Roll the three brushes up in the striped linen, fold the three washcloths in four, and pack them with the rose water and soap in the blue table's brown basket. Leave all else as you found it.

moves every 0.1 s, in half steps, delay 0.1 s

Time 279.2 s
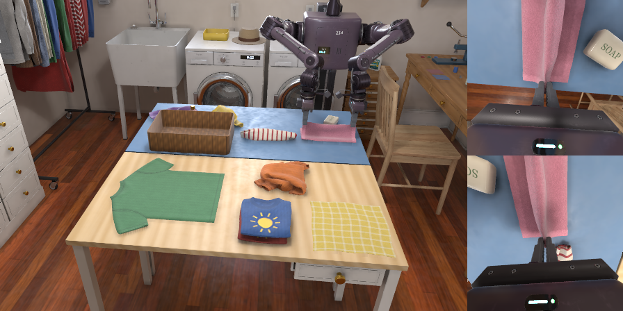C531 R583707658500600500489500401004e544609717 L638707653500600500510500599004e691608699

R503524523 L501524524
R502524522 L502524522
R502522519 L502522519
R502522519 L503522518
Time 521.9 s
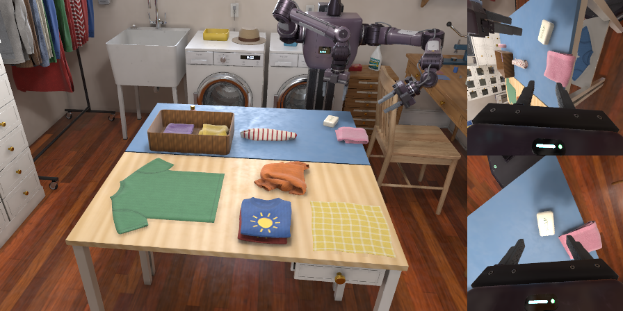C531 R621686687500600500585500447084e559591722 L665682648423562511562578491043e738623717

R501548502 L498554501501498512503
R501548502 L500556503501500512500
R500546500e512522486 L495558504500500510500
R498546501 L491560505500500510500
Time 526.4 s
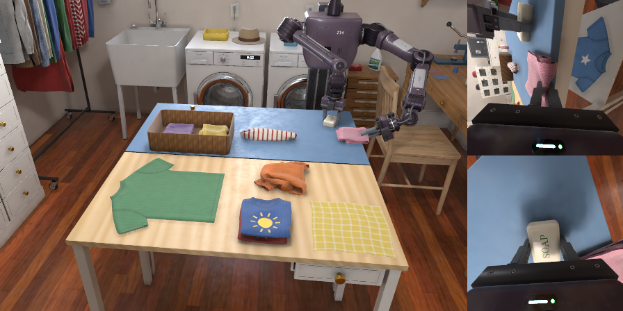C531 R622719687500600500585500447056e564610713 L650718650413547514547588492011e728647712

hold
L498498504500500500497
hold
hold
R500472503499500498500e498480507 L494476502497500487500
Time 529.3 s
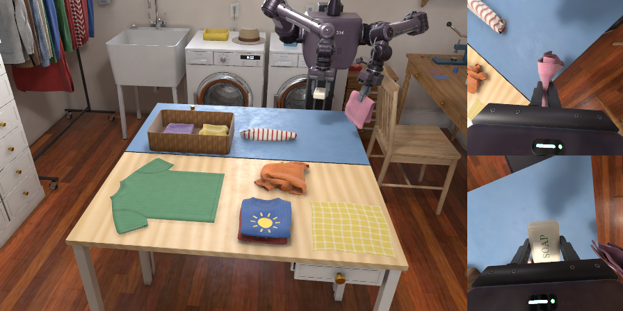C531 R603681685501600500595499467056e546587730 L640672647476597494582524552009e708601706

R477490500498494501500 L502486499507464502500e490492500
R477490500498494501500 L503488498507464502500e488488501
R479492499500494500500 L503488498506464501500e487492500
R480494497500494500500 L502486499507464499500e486498498
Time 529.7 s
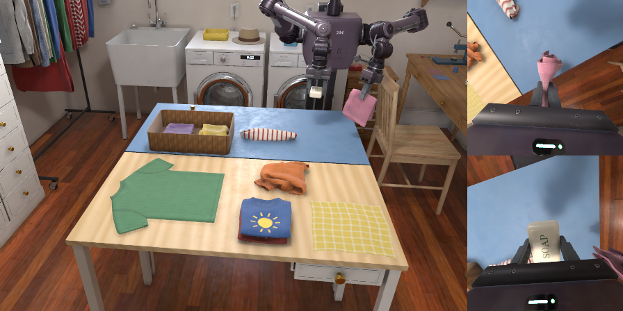C531 R598679684501600500596499472056e543586733 L641669646477597492565521573009e708598707

R482494499500496500500 L502488499508466501500e484494499
R482494499500496500500 L502488499508466501500e486490501
R482494499500496500500 L503486498507468502500e484492499
R482494499500496500500 L502486499507468502500e484492499
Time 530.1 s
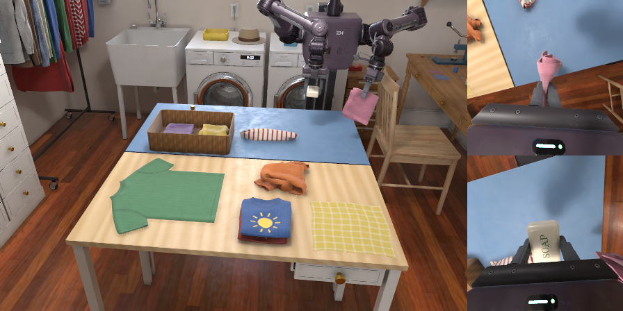C531 R594678683501600500597499475056e541585734 L641667645478597492546517587009e706596708

R483494501500496500500 L502488499507468502500e484492499
R484496499500494500500 L503488498507468502500e486494498
R484496499 L503490498507468502500
R483496498498496501500 L502490499507470502500e486498498
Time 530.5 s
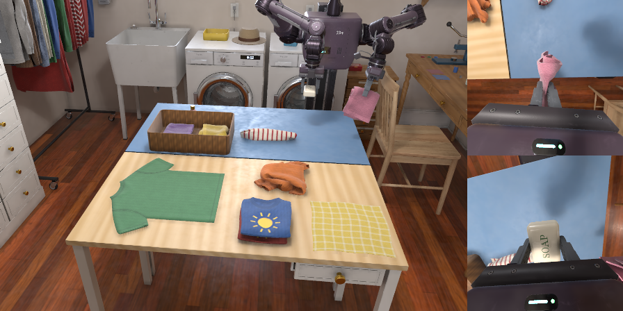C531 R590677683501600500598499479056e539585736 L642664644479597492520512597009e704594709

R484496499498496501500 L502490499507470502500e486492501
R486496501500496500500 L502488499507470502500
R484496499500496500500 L502490499507470502500
R484496499500496500500 L502490499505470504500
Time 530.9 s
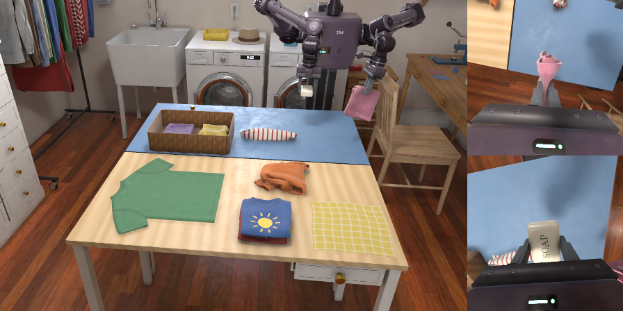C531 R586677682500600500598499482056e538585737 L642662643479597493498507600009e703592709

R486496498 L503490498505470504500e492500499
R487496500500498500500 L503490498506470505500e488494501
R487496500500496500500 L502490499506470505500e489496499
R487496500 L502492499506470505500
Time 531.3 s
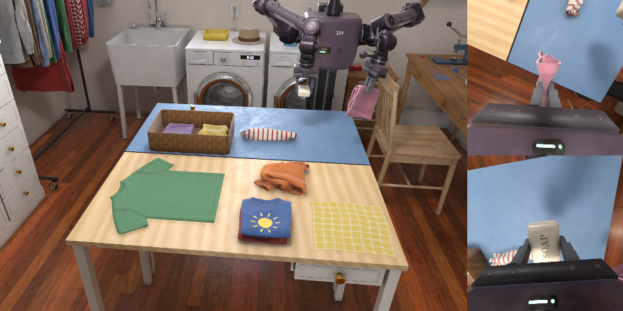C531 R583677682501600500599499485056e537585739 L642661642478597492475502597009e702592709

R487496500500498500500 L500492497505472504500
R489496499500496500500 L502492496505472504500e488500497
R489498499 L502492499508472504500e487496500
R490498500500498500500 L502492499508472504500e490500497
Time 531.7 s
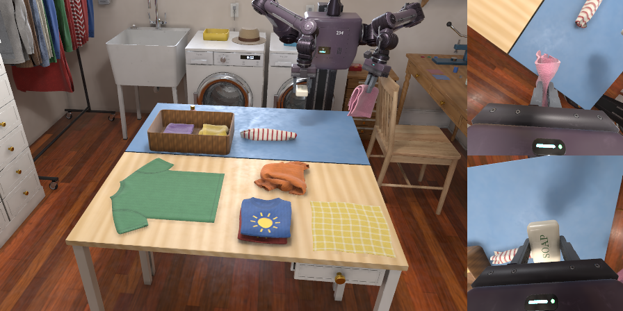C531 R580676681501600500599499487056e536585739 L642659640476597492455496589009e702592709

R490498500 L502494499506472505500e494504495
R490498500498498501500 L503496498506472505500
R490498500 L503494498505474504500
R494496502500498500500 L501494502504484502500
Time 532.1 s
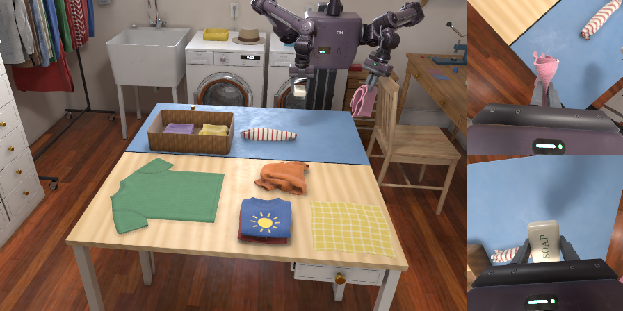C531 R577676680501600500599499489056e535585740 L642658639475596492437490577009e702592709

L501498504
R501498502
R501498502
hold
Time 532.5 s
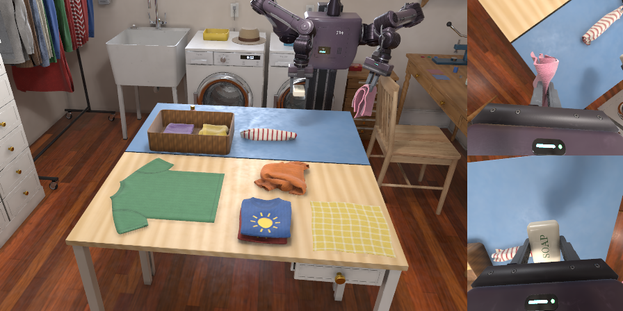C531 R577676680501600500599499489056e534585740 L642657639475596492432488573009e702592709

hold
L502500503
R502498503 L504500505500498500500
hold
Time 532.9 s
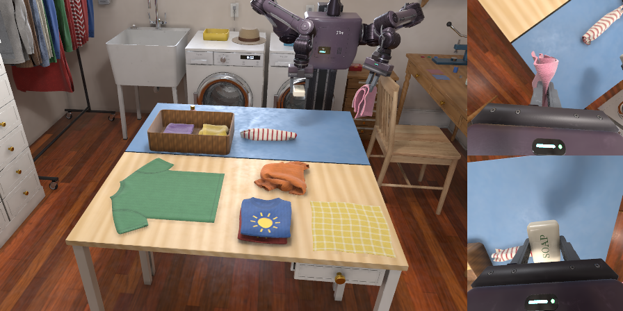C531 R577676680501600500599499489056e534585740 L643658639475596492432488573009e702592709

hold
hold
hold
hold
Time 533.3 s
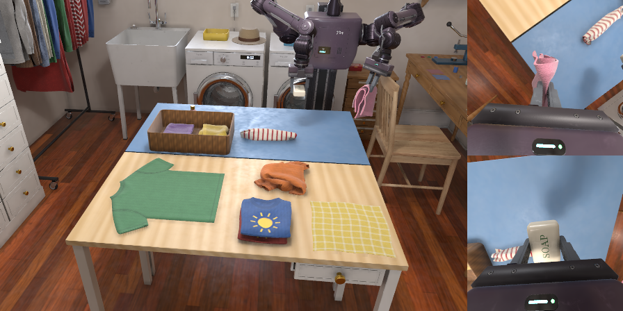C531 R577676680501600500599499489056e534585740 L643658639475596492432488572009e702592709

hold
hold
hold
B500499500
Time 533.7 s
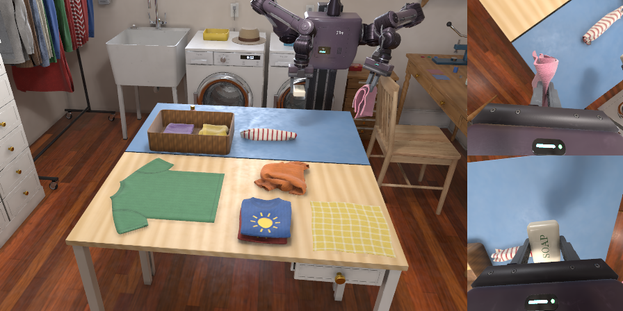C531 R577676680501600500599499489056e534585740 L643658639475596492432488572009e702592709

B500496500
B500491500
B500485500
B500480500
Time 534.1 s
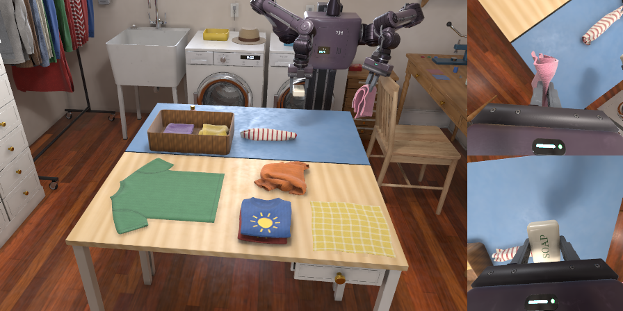C531 R576676680500600500599500489056e533585740 L642658639475596492432488572009e700592709

B500475500
B500470500
B500465500
B500461500
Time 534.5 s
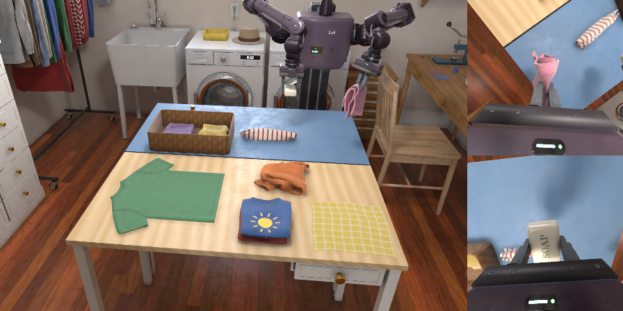C531 R565676681500600500599500489056e522585742 L631658641475596492432488572009e690592710

B500457500
B500453500
B500449500
B500446500
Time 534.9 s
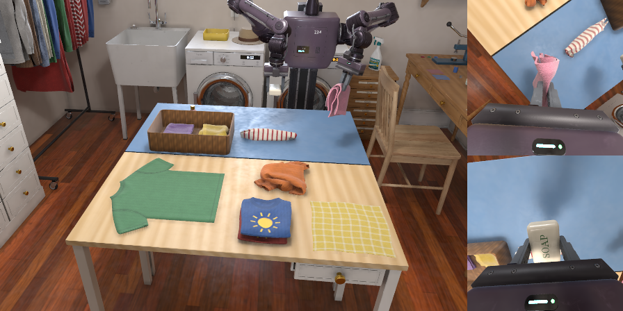C531 R546676684500600500599500489056e503585744 L612658643475596492432488572009e671592712

B500443500
B500440500
B500437500
B500435500
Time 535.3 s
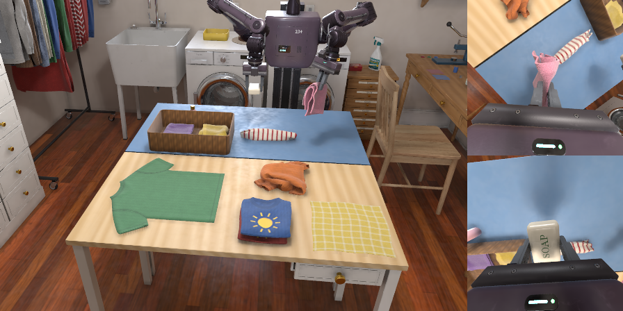C531 R521676686500600500599500490056e479585746 L587658645475596492432488572009e646592715

B500434500
B500433500
B500432500
B500432501
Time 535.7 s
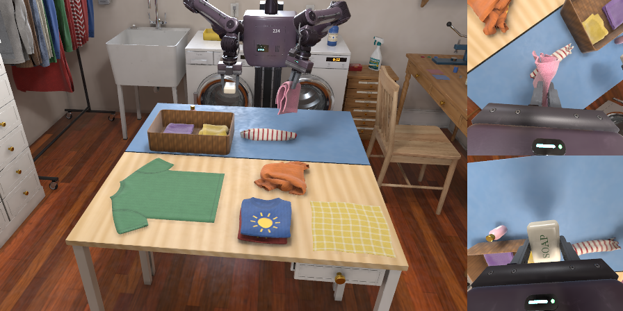C531 R492676689501600500599499490056e450585750 L558658649475596492432488572009e617592718

B500432501
B500432500
B500433500
B500435500
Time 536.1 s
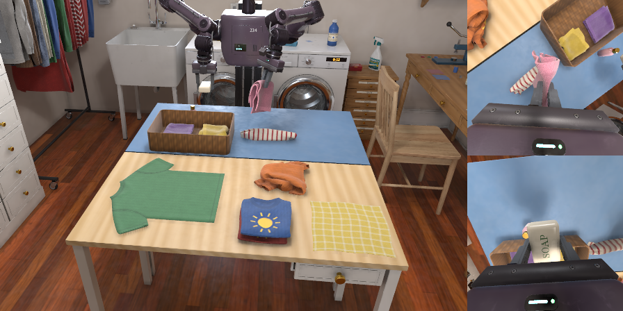C531 R466676692501600500599499490056e420585753 L532658651475596492432488572009e587592722

B500437500
B500439500
B500441500
B499444500
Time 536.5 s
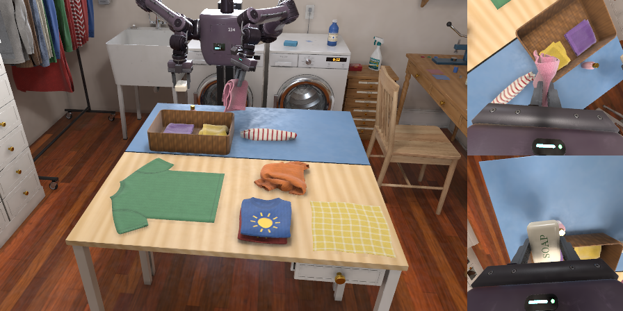C531 R434676696501600500599499490056e392585756 L500658655475596492432488572009e559592725

B499447500
B500451500
B501455500
B500460500
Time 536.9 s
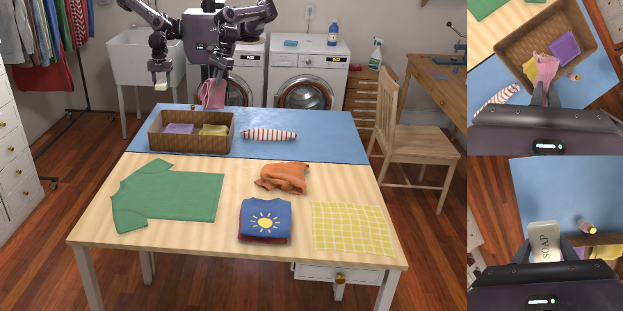C531 R410676699501600500599499490056e368585759 L476658658475597492432488572009e536592727

B500464500
B500468500
B500473500
B500478500
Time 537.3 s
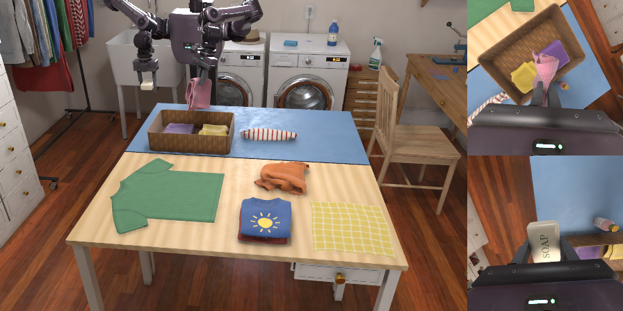C531 R394676700501600500599499490056e352585760 L460658659475596492432488572009e520592729

B500483500
B500488500
B500494500
hold
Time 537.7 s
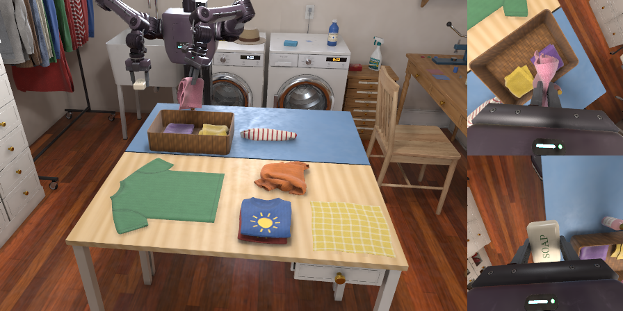C531 R386676701501600500599499490056e344585761 L452658660475597492432488572009e512592730

hold
hold
hold
hold
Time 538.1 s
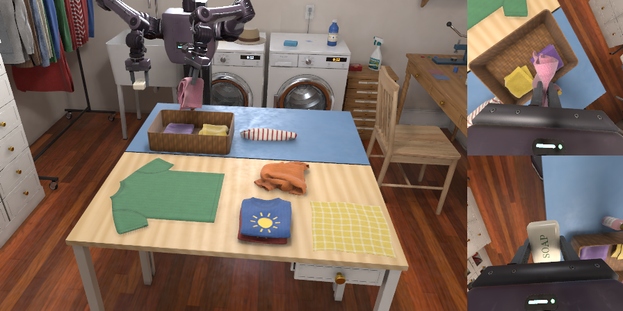C531 R386676701501600500599499490056e344585761 L453658660475596492432488572009e512592730

hold
hold
hold
hold
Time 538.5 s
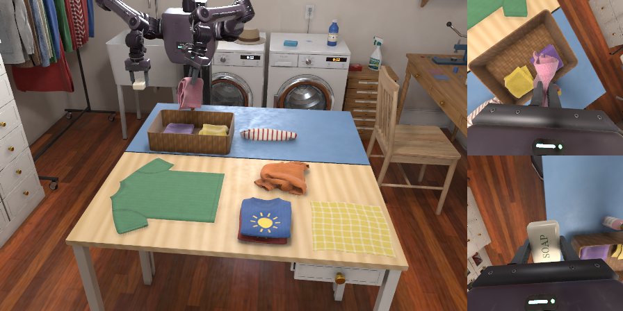C531 R386676701501600500599499490056e344585761 L452658660475596492432488572009e511592730

hold
hold
hold
hold
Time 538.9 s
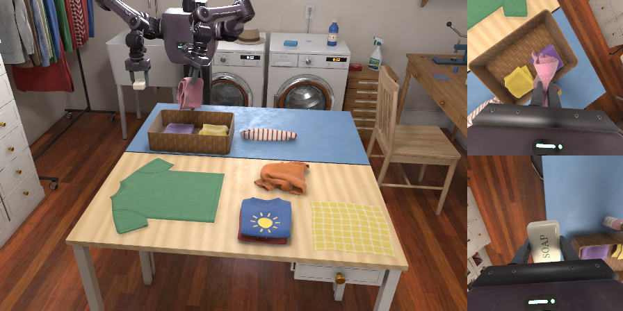C531 R386676701501600500599499490056e344585761 L452658660475596492432488572009e511592730

hold
hold
hold
hold
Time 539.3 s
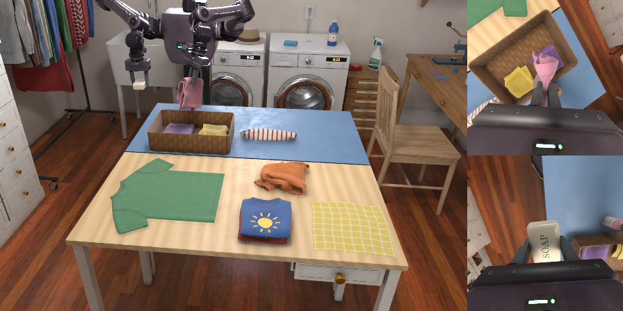C531 R386676701501600500599499490056e344585761 L452658660475596492432488572009e511592730

hold
hold
hold
R502498496 L493500501504492505500
R501496489500500497500 L486500498506482508500e486502495
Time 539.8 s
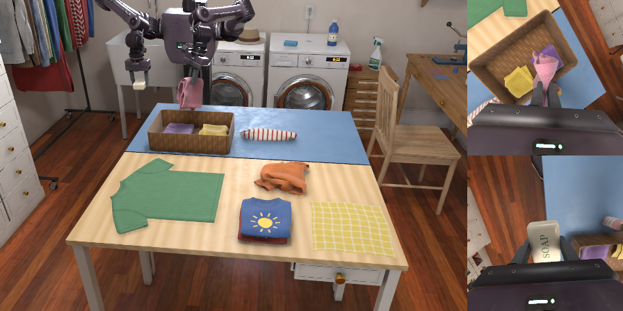C531 R386676701501600500599499490056e344585761 L452658660475596492432488572009e511592730

R502496483499500496500 L483502498507480509500e486502495
R503496480499500496500 L480502497509480511500
R503496478498500494500 L477504500510480513500
R503496478498500494500e499518483 L479506499513478513500
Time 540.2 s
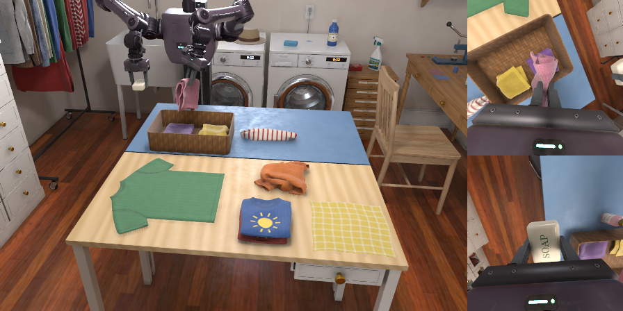C531 R386676697503600500599497490056e345585760 L448658659469595494424479561009e510593729

R503496475499500493500e498524478 L478506497513478513500
R502498470500500490500 L474508500514478515500
R503496468499500488500 L473510501515478516500
R506496465497500490500 L474512502515478516500
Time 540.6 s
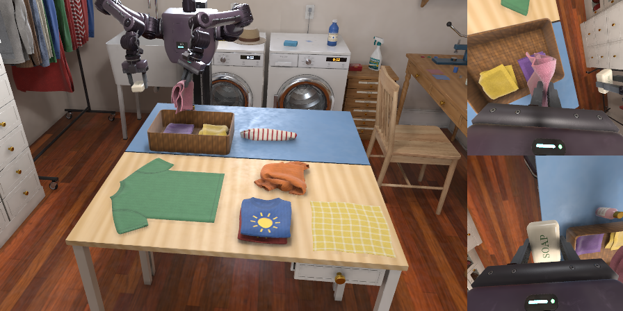C531 R387675691509600499599491490056e344589757 L443660658461592498418466546009e510598727

R509496463499500488500 L472516504516478518500
R508494458497500487500 L471520502517478519500
R508496458498500484500 L470524500519480518500
R510496457498500484500 L470528503519482518500
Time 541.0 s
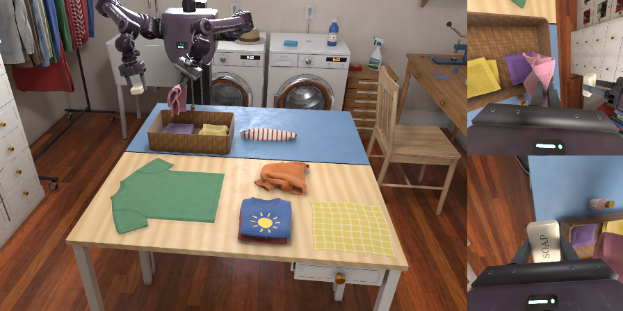C531 R388675682518598498598482490056e345592753 L437664658449586502417451527009e511605724

R510496457498500484500 L474530505517484519500
R511494459497500482500 L481532505515488519500
R512496463498502481500 L488532504510492520500
R512498463498500481500 L491532505506496521500
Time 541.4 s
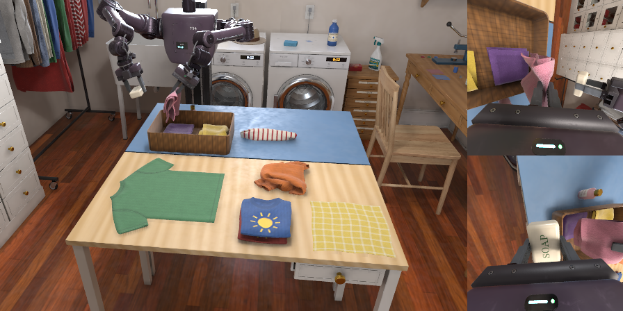C531 R390674673529596497595471490056e347596749 L431670658439579506421439511009e513615721

R510498464497500480500 L495532504503500520500
R510498467497500480500 L495532504502500519500
R505498481497500487500 L498520504500500513500
hold
